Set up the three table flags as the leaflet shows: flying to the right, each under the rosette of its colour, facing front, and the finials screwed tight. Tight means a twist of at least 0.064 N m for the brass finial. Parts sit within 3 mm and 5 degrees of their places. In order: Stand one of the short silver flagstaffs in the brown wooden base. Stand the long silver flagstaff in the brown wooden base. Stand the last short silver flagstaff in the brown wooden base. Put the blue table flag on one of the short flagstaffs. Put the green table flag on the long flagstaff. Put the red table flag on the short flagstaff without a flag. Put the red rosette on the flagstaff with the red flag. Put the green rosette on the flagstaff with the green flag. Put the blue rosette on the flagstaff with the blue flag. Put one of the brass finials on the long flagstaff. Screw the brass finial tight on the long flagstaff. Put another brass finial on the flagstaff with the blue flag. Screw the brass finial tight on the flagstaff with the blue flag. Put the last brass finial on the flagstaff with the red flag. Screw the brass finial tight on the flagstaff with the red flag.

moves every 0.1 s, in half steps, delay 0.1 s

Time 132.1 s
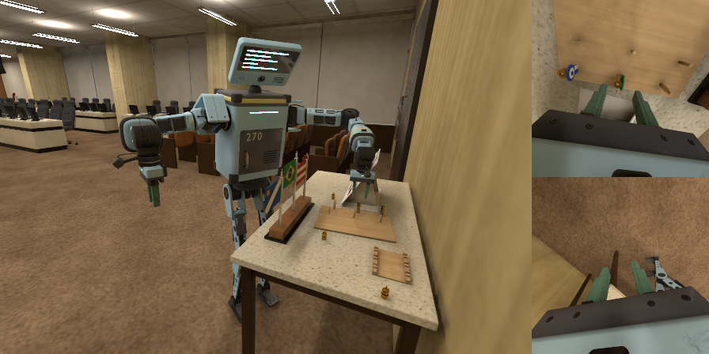C518 R411593438500600500441500580038e371542504 L620626542500600500406500535046e617536610

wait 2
L502518500500498500500
L504538498500498500497
L502544498500498500500
L502538498500498500497e494514486
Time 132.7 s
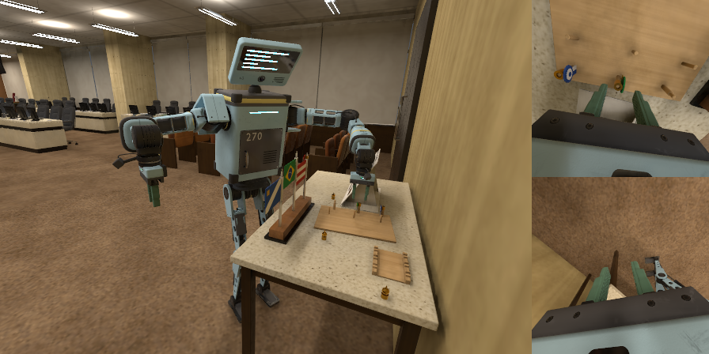C518 R411593438500600500441500580038e371542504 L620631541500600500406500534043e616539608

L502530500
L500518500500500500497
L500510500
hold
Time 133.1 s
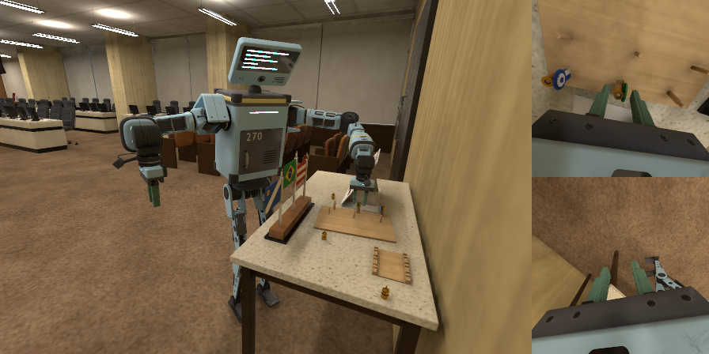C518 R411593438500600500441500580038e371542504 L620636541500600501406500533036e616541606

L500500500
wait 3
L500500500500500500497
hold
L500500500500500500497
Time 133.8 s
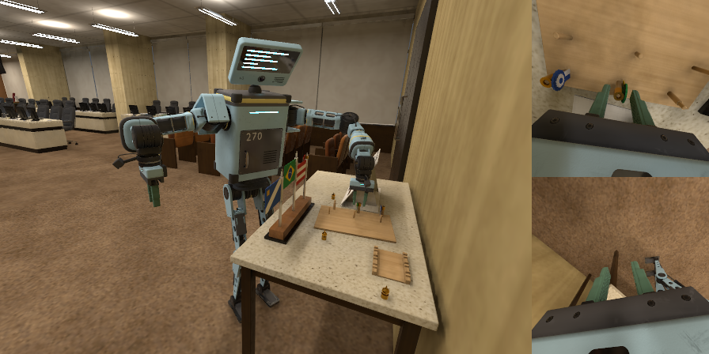C518 R411593438500600500441500580038e371542504 L621636541500600500406500533033e616541606

L500500500500500500497
hold
L500500500500500500497
hold
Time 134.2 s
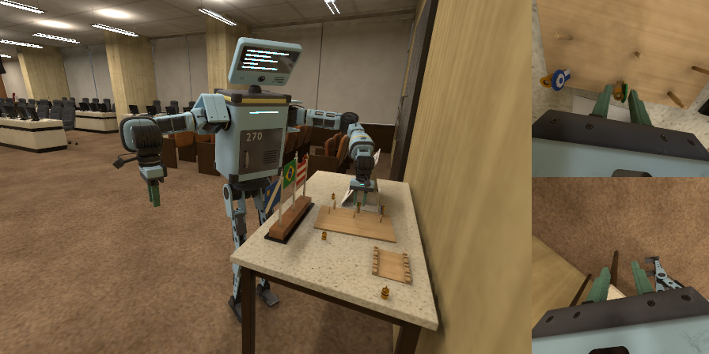C518 R411593438500600500441500580038e371542504 L621636541500600500406500533030e616541606

L500500500500500500497
hold
L500500500500500500497
hold
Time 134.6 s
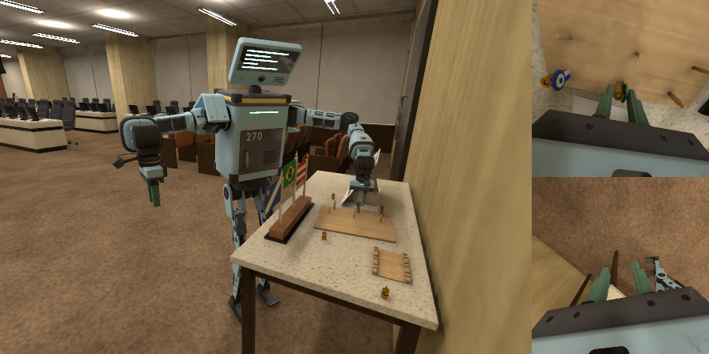C518 R411593438500600500441500580038e371542504 L621636541500600500406500533021e616541606

L500500500500500500497
hold
L500500500500500500497
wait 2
L500486500500500500497
L500470500
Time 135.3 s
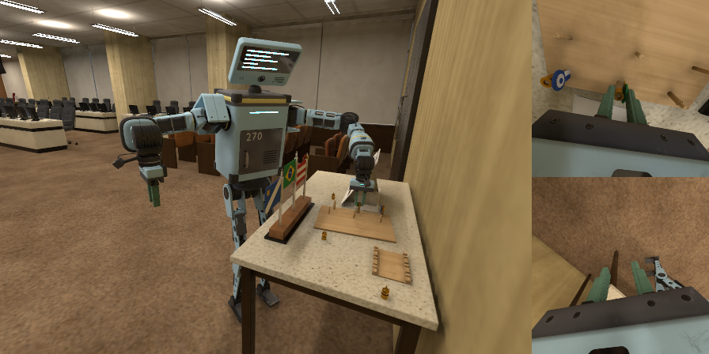C518 R411593438500600500441500580038e371542504 L621636541500600500406500533021e616541606

L500458500
L500458500
L500474500
hold
